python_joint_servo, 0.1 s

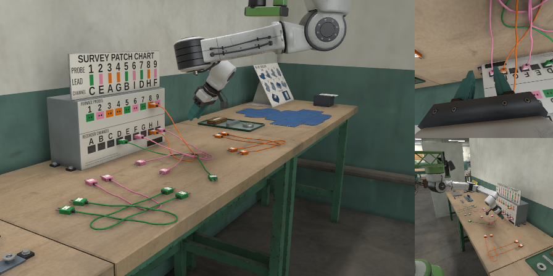R joints -32 79 98 106 -42 -78 -80, 854 -159 140, 57 0 -82, 1 100 0, 42. Torso joints 531. Base. Camera -15 1195 449, 50 -83 -24, -86 -52 2
arm.servo_j([-0.556, 1.374, 1.708, 1.842, -0.741, -1.355, -1.395])
arm.gripper.move(0.042)
torso.move(0.531)
base.move(0.000, 0.000, 0.000)

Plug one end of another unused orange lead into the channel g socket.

arm.servo_j([-0.381, 1.334, 1.690, 1.724, -0.712, -1.381, -1.436])
torso.move(0.530)
